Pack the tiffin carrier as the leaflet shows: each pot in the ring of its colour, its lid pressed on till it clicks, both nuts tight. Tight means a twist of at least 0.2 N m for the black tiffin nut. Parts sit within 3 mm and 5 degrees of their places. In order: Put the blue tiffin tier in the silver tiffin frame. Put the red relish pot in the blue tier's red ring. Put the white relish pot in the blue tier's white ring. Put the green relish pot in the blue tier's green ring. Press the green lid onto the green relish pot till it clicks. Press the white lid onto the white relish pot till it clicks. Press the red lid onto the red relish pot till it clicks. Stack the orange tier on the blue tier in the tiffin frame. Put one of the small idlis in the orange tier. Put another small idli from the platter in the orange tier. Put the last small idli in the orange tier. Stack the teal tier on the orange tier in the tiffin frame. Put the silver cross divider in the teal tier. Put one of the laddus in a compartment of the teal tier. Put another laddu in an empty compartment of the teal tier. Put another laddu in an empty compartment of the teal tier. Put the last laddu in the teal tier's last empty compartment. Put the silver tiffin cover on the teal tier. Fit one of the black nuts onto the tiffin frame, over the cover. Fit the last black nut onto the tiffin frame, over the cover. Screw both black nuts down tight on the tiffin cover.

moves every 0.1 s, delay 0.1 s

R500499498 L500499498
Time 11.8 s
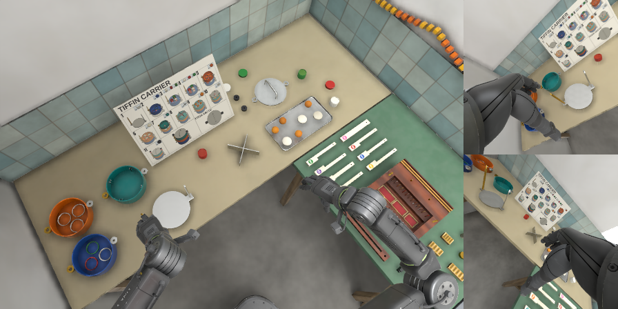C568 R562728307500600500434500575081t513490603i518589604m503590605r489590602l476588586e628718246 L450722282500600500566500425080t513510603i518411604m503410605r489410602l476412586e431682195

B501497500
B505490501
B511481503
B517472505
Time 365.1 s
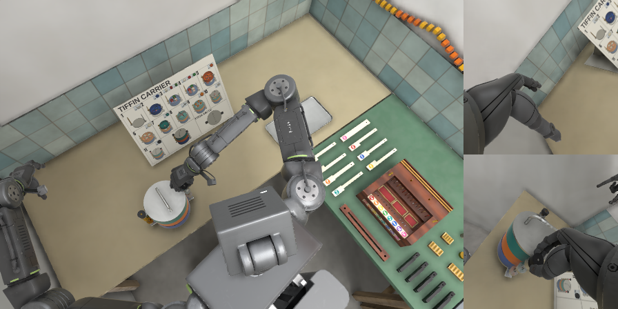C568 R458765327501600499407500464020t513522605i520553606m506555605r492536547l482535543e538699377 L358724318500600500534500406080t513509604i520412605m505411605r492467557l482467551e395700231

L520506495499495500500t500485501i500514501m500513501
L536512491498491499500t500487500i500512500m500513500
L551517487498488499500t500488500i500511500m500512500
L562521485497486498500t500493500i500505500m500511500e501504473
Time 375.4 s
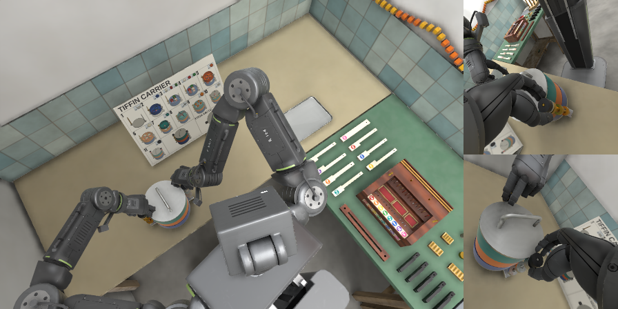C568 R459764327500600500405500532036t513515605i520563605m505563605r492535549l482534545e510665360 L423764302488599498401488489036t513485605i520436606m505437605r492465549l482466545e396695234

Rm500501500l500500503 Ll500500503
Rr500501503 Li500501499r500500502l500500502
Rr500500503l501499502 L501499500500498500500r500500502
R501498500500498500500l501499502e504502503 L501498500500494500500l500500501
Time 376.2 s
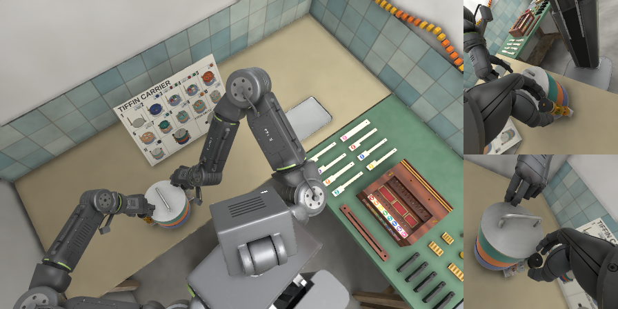C568 R459764327501600500404501529037t513514605i520564605m505564605r492534556l482533550e513666362 L423764302488599496404487474036t513486605i520437605m505436605r492466555l482467549e395694231

R501499500500490498500 L501500499501458500500
R500499500500489497500e510504508 L501499500500452500500
R501500499500488497500e510506508 L501499500500448500500
R501500499499487497500e511507508 L501499500501447500500
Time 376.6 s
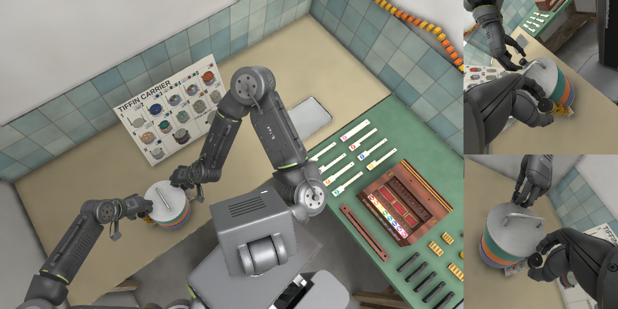C568 R459764327504600500402504518037t513514605i520564605m505564605r492534556l482533550e516667364 L423764302490599491427487433036t513486605i520437605m505436605r492466555l482467550e396690224

R501500500499487498500e510506507 L501499500501447500500e501496486
R501499500499488498500e509505506 L502498500501447499500
R500499500500488498500e507504505 L502498501501446499500
R500499500500488497500e506503504 L501498501502446500500
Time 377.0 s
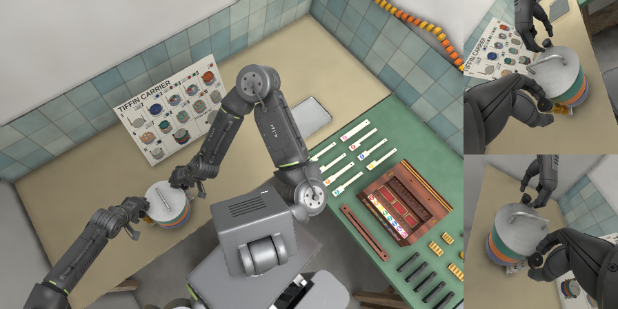C568 R459764327507600500400507504037t513514605i520564605m505564605r492534556l482533550e519668367 L423764302497599487478486403036t513486605i520437605m505436605r492466555l482467550e396689220

R500500500500488497500e503502502 L500499501502447500500
R501500500500488497500e501500500 L500499501502450501500
R501500499500489498500 L500499501501454501500
R501500499500491498500e499498499 L500499500501460501500
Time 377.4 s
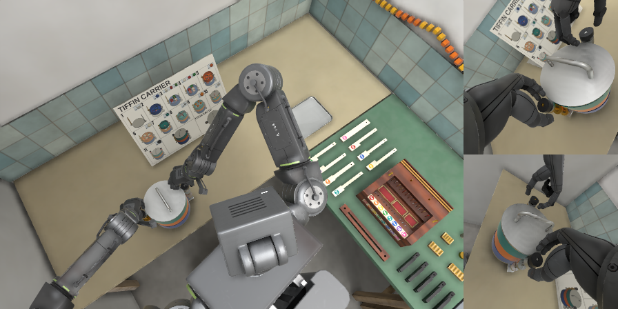C568 R459764327510599501401510490037t513514605i520564605m505564605r492534556l482533550e520669367 L423764302504599488535487407036t513486605i520437605m505436605r492466555l482467550e395693223

R501500499500493499500 L500500500500467501500e500504522
R501500499500495499500e500502501 L501500499500475500500
R501500500500496499500 L501501499500482500500
R501500500
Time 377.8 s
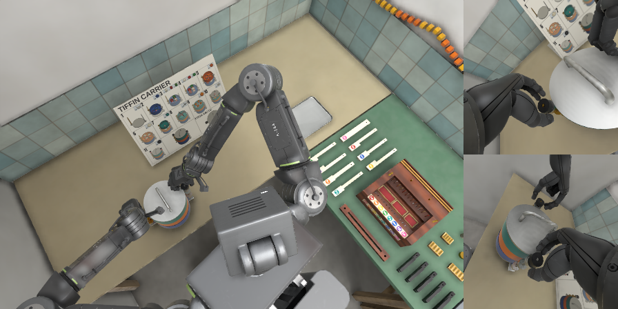C568 R459764327512599502402512482037t513514605i520564605m505564605r492534556l482533550e520668367 L423764302508599491566488426036t513486605i520437605m505436605r492466555l482467550e395694228

hold
hold
L501499500
hold
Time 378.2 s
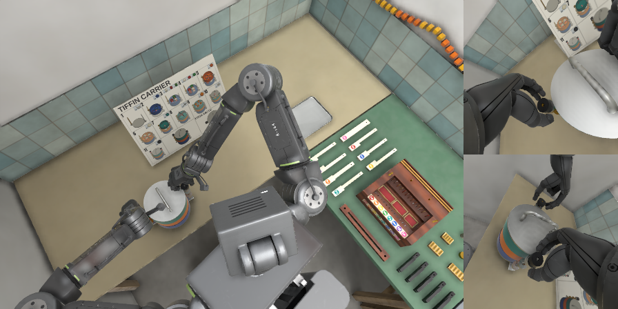C568 R459764327512599502403513481037t513514605i520564605m505564605r492534556l482533550e519668367 L423764302509599492570488430036t513486605i520437605m505436605r492466555l482467550e395694229

Rt500503500i500499500m500498500 Lt500497500i500501500m500502500
Rt500506500i500495500m500495500 Lt500494500i500505500m500505500
Rt500506500m500495500 Lt500494500m500505500
Rt500506500i500495500m500495500 Lt500494500i500504500m500505500
Rt500506500i500496500m500495500 Lt500494500i500504500m500505500
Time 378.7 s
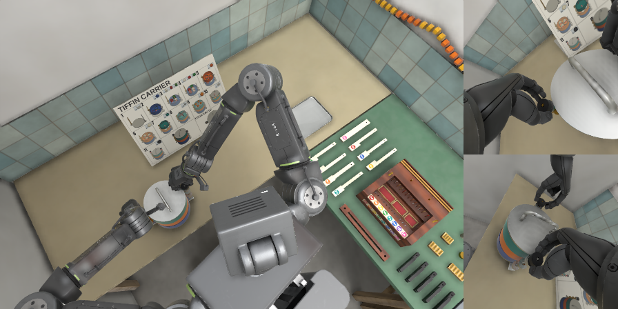C568 R459764327512599502403513481026t513521605i520559605m505558605r492534556l482533550e519668367 L423764302508599492570488430025t513480605i520442605m505442605r492466555l482467550e395694230

Rt500505500i500496500m500495500 Lt500499499i500504500m500505500
Rt500500499i500500501m500494499 Li500504500m500500499
Rt500505499i500499500m500498499 Lt500495499i499500500m500502499
Rt501511497i499496499m500497498r500500498l500500499 Lt500490498i499501499m500504498r500500499
Rt501512497l500500498 Lt501487498i499502499m500505499r500500497l500500498
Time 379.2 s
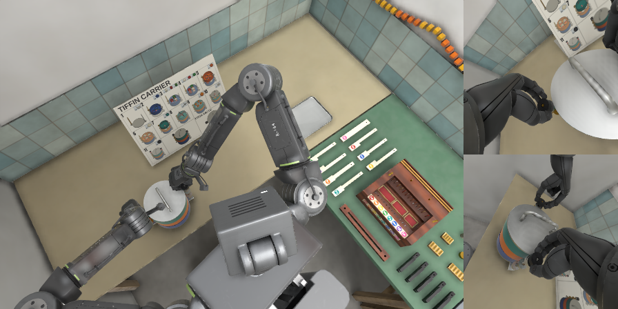C568 R459764327512599502403513481022t513522605i520557606m505556605r492534555l482533550e519668367 L423764302509599492570488430022t513478605i520444605m505443605r492466555l482467550e395694230

Rr500500497 Lt501489498i500504499l501500498
R500500499500502500500t501510498m500496499l501500498e502506503 L500499499500504500500r500500498
R500500499500504500500r500500498l501500498e503510505 L500500500500510500500m500506498r500500498l501500498
R501500499500507500500t501511497m500495498r500500498e505514507 L501500500500518500500t500490497r500500498
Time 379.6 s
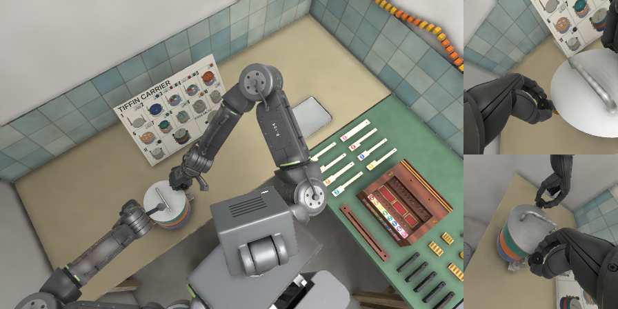C568 R459764327512599502402513483021t512523605i520557605m505556605r492534552l483533547e520670368 L423764302508599491567488427021t514477605i520444605m505443605r492466552l483467547e395694229

R501499499500509500500t501512497i500496499r500500498l500500498 L501500500500525500500
R501500500500512500500r499500498l500500498e507520509 L501499500500533500500t499490497r500500498l500500498
R500499500500514500500i500495498m500494498r499500498e507524510 L501499500500539500500e501491482
R501499500500516500500t503513496r500500498l500501498 L501499500500544500500t499489497r499500498l500500498
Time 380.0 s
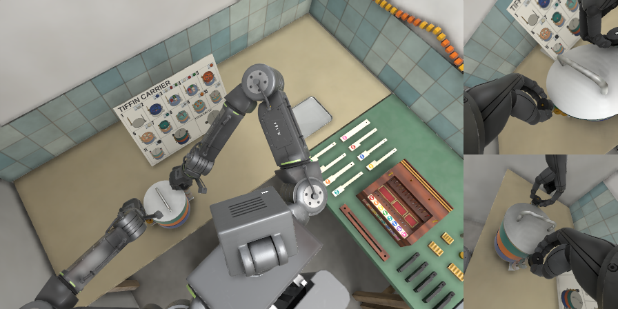C568 R459764327513599501401513494021t511523605i520557605m505556605r492534550l482533545e522675370 L423764302505599488540487409021t514478605i520445605m505444605r492466550l483467545e395693224

R501499500500517501500r500501498 L501499500500546500500t499487497r499499498l500499499
R501499500501517501500i499496499 L501499500501546500500t499486496i499504499m500506498l500499499
R500499500501517501500l500501499 L501499500501545500500
R500499500500516500500 L501499500501544500500r500499499l500499499e500496501
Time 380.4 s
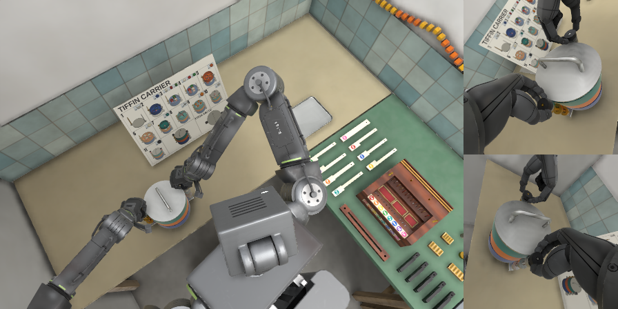C568 R459764327512599499402512513021t512523604i520557605m505555605r492535548l482534543e522680372 L423764302498599487489487401020t513477604i520445605m505444605r491466548l482466544e396689220

R500499500500516500500 L501499500500544500500
R500499500500516500500r500501499 L502499500500544500500
R500500500500516500500 L502499500500545499500
R500499500500516500500 L502499500500546499500
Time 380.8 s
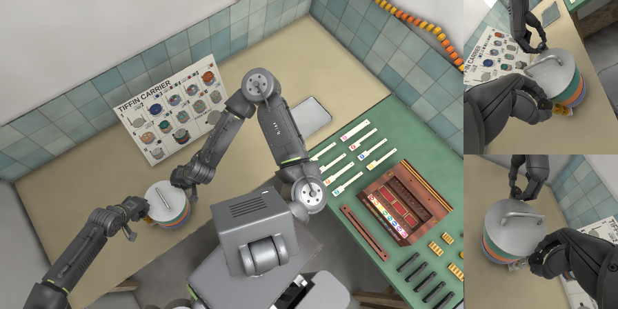C568 R459764327512599496406512531021t512523604i520557605m505555605r492535547l482535543e520682372 L423764302492599490444487418020t514477604i520444605m505444605r492465547l482465543e396690222

R501499500500517500500 L502499500500547499500
R501499500500517500500e489502495 L502499500500547500500
R501499500500517500500e488497494 L502499500500547500500
R500499500500517500500 L502499499500547500500e501507527
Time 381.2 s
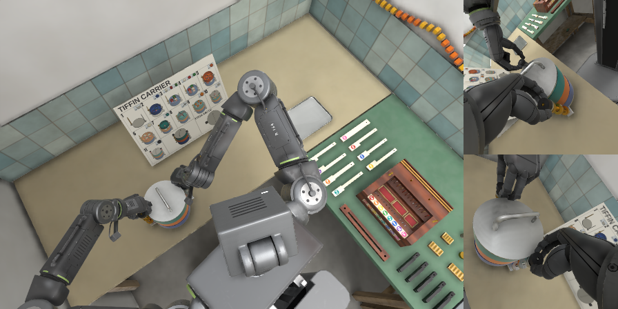C568 R459764327511599494413512548021t512523604i520557605m505555605r492536547l482535543e518683371 L423764302488599495411487457020t514477604i520444605m505444605r492465547l482465543e395694228

R500499500500517500500 L502499499499546500500e502502530
R500499500501515500500 L502499499499543500500t497487497i499505499r500499499
R501499500501514500500 L502499500499538500500e504498529
R501499500500511500500e491498494 L502499500499531500500e505495524
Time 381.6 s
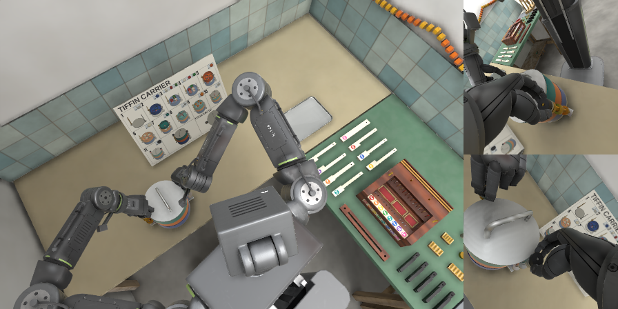C568 R459764327510599493423512563021t512523604i520556605m505555605r492536547l482535543e514683369 L423764302488599501401488504020t514477605i520444605m505444605r492464547l482465543e396694236

R501499500500508500500 L502499500499524500500e504490520
R500499500500505500500e493492495 L502499500499515501500
Rt504514496 L502499500499508501500
hold
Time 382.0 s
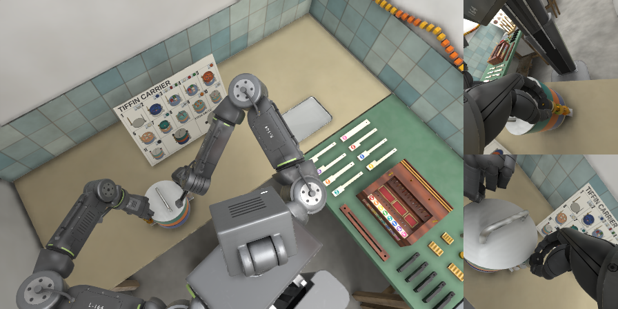C568 R459764327509599492428512569021t512523604i520556605m505555605r492536547l482535543e512682368 L423764302488599504404488524020t514477605i520444605m505444605r492464547l482465543e397692241

hold
hold
Rt502509498i499498500m500497499 Lt498492498i500503499m500503499
Rt500501500i500499500m500499500 Lt500499500i500501500m500501500
Rt500499500i500501500m500501500 Lt500501500i500499500m500499500
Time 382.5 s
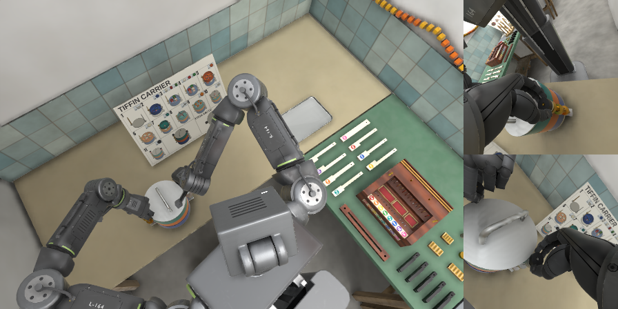C568 R459764327509599492429512569022t512522605i520557605m505555605r492536547l482535543e512681368 L423764302488599503404488525021t514478605i520444605m505444605r492464547l482465543e397692242

Rt500499500i500502500m500502500 Lt500501500i500498500m500498500
Rt500499500i500503500m500503500 Lt500502500i500498500m500498500
Rt501498500i500503500m500503500 Lt500502500i500497500m500497500
Rt501494500i500505500m500506500r500500501l500500501 Lt499507500i499494500m500494500r500501502l500501502
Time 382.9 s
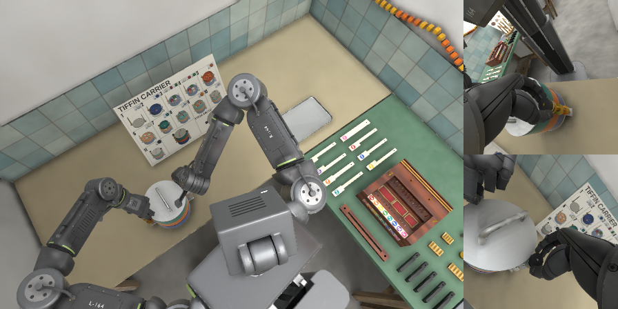C568 R458764327509599492428512569027t512519605i520559605m505558605r492536547l482535543e512681368 L423764302488599503404487525026t514480605i520441605m505441605r492464547l482465543e397692242

Rr500499503l500499503 Lt499506500i499496500r500501503l500501503
Rt500497500r500497504l501498504 Lt499504499r500501506l501502503
Rr500499505l500499504 L501500499t499501499l501501504
Rm500501500 Lr500500502l500500503
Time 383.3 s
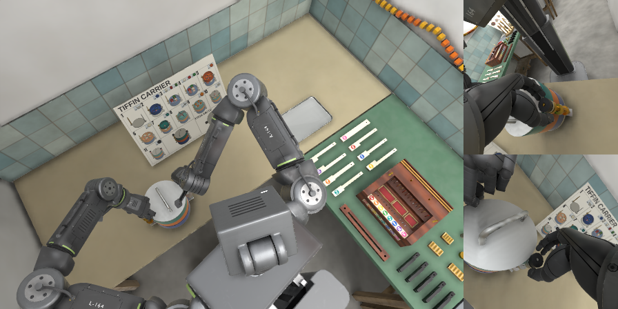C568 R458764327509599492428512569036t513514605i520563605m505563605r492533551l482533547e512681367 L423764302488599503404487525036t513485604i520437605m505436605r492466552l482467547e397692242

Rr500501503l500500503 Lr500500502l500500502
R501499499500498500500r500500502 L501499499500498500500l500500501
R501499499500493500500r500500502 L501498499500494500500r500500502l500500501
R501498499500487500500 L501498500500488500500l500500501
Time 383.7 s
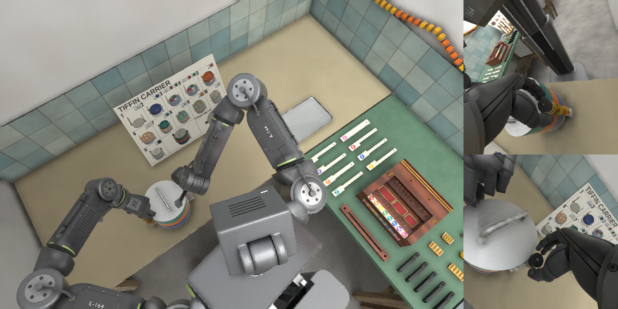C568 R458764327509599492427512567037t513514605i520563605m505564605r492534555l482533550e512681368 L423764302488599503404487523036t513485604i520437605m505436605r492466554l482467549e397692241

R501498500500479500500 L501498500500481500500
R501499500500472500500e517493506 L501499500500473500500r500501501e497497485
R501499499500463500500 L501499500501466500500
R501499499500456500500 L501499499501459500500
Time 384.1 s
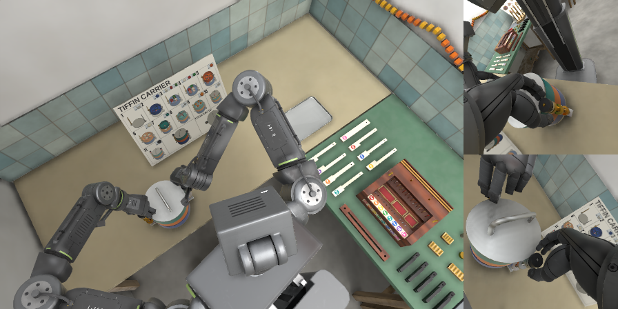C568 R458764327512599495411513543037t513514605i520563605m505564605r492534555l482533550e517679369 L423764302487599499401487497036t513485604i520437605m505436605r492466555l482467550e396691237

R501499499500450500500e524494508 L501499500501454500500e498492474
R501499499499447500500e523500508 L501499500500450500500
R502499499499445500500e521505508 L501499500500449499500
R501499500499446501500e516509507 L501499500501451499500e501493479
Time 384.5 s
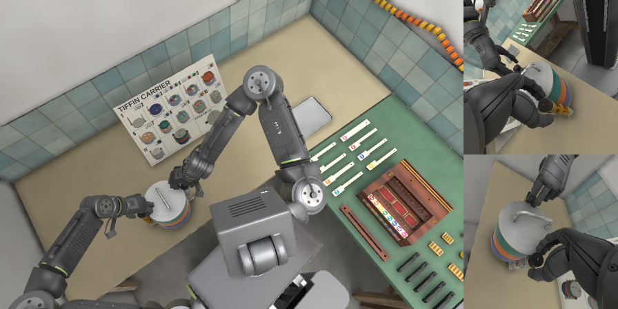C568 R459764327514599503402514487037t513514605i520563605m505564605r492534555l482533550e524678372 L423764302489599493417486446036t513485604i520437605m505436605r492467556l482467550e396688229

R500499500499453502500e511512506 L501499500501457499500e500499480
R499498499499459502500 L501499500501463499500e500503484
R500499498499464501500 L501499500501466500500
R501499499499463500500 L501499500501466500500e500506490
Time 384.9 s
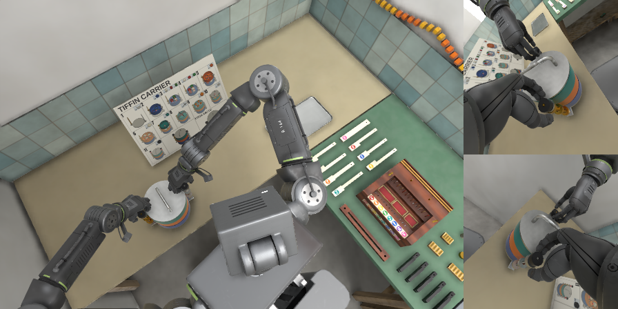C568 R459764327510599508420513441037t513514605i520563605m505564605r492534555l482533550e526681373 L423764302493599489449487415036t513485604i520437605m505436605r492467556l482467550e396687223

R501499499499458500500 L501499500500461500500
R502500499499453500500 L501499500500456500500
R502500498499448500500 L501499500501452500500
R502499498499446500500 L500499500501451500500
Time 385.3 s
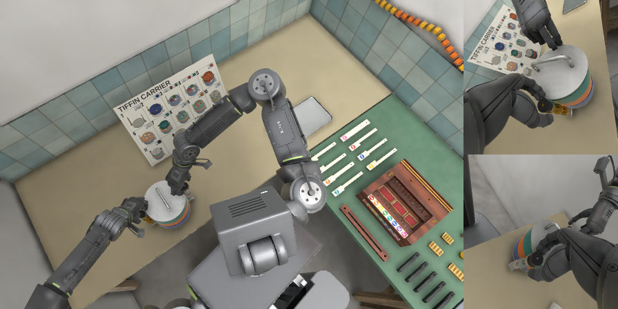C568 R459764327506599512458513410037t513514605i520563605m505564605r492534555l482533550e525689374 L423764302499599487493487401036t513485604i520437605m505436605r492467556l482467550e396690220

R502499499499448500500e478519494 L500499501502452500500
R502499499499453500500e474510491 L500499500501456500500
R502500499500459500500 L500499500501462501500
R501500499500466501500e478502491 L501499500501469501500
